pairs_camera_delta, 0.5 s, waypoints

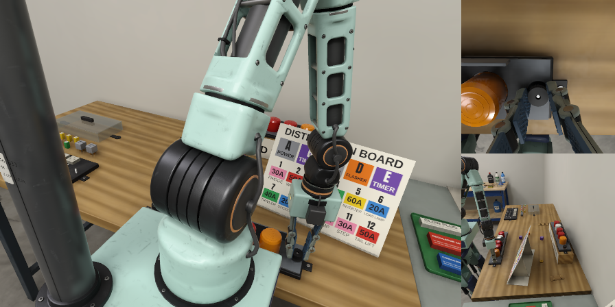R 162 230 659, -8 87 49, 99 12 -5, 25. Base. Camera 558, 8 -87 -49

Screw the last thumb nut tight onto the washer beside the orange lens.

position x=-1 y=+0 z=+0 rotation rx=-3.7 ry=+35.8 rz=+20.2 grip=-6 | base forward=+0 left=+0 turn_left=+0.0
